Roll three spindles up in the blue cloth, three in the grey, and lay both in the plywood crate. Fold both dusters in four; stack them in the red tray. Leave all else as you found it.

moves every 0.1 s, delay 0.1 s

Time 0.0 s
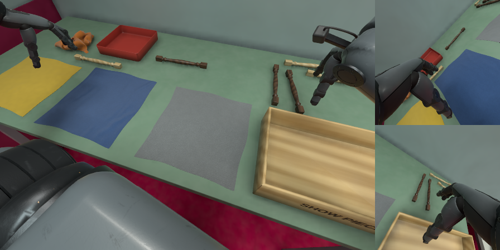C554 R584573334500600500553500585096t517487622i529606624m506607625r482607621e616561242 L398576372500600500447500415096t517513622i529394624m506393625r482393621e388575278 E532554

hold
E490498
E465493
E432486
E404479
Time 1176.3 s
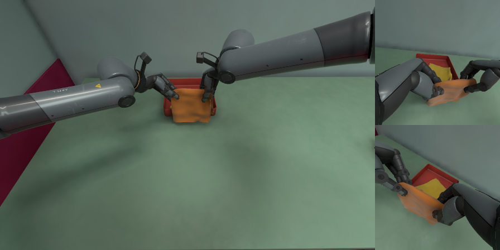C549 R515601371478594474492525597001t517540622i524557624m506558624r487552621e586516297 L489598372576565490507478403000t516466625i524450625m506450626r487452621e391556286 E500549

R500508495490499500500 L500509494490499499500
R500507496490499500500 L500509494490499499500
R500507496491498499500 L499508495491499500500e504496505
R500507496492499499500 L500507496492499500500
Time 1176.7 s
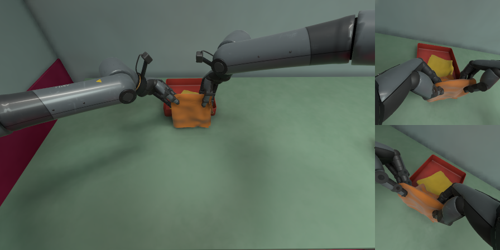C549 R515605368479589459490539591001t517540622i524557624m506558624r487552621e584520300 L489602369577562482509463408000t516466625i524450625m506450626r487452621e392555287 E500549

R500505497494499500500 L500505497494499500500
R500502499496499500500 L500502498496500500500
R500501499 L500500499498500500500
L500500499
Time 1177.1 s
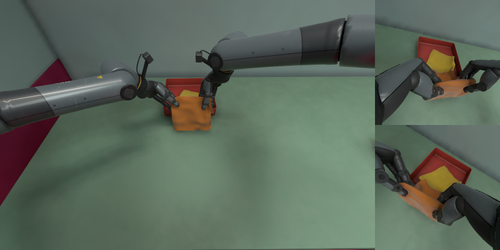C549 R515606367480585452489547588001t517540622i524556624m506558624r487552621e582523302 L489604368577560478510455411000t516466625i524450625m506450626r487452621e393554288 E500549

hold
hold
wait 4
R500499499499500500500 L500500500499500500500
R500499499497500500500 L500500499497500500500
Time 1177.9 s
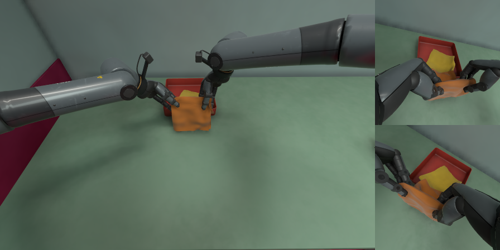C549 R515606367480585452489547588001t517540622i524556624m506558624r487552621e582523302 L489604367577560478510455411000t516466625i524450625m506450626r487452621e393554288 E500549

R500500498495500499500 L500500498495500499500
R499500497493500499500 L500500497494500499500
R499500496491500500500e492504505 L500500496492501499500
R500500495490500500500 L500500495490501499500
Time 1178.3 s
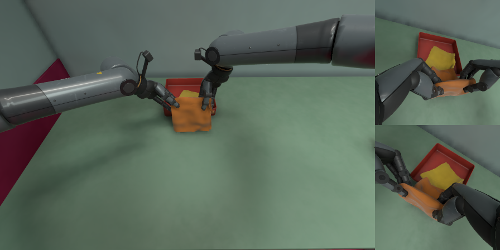C549 R515606365481581445490554583001t517540622i524556624m506558624r487552621e580525303 L489604366578557473509448415000t516466625i524450625m506450626r487452621e393554289 E500549

R500501495491500499500 L500502495491500500500
R500503496492500499500 L500504496492500500500
R500504497495500499500 L500505497495500500500
R500505498 L499505499498500500500
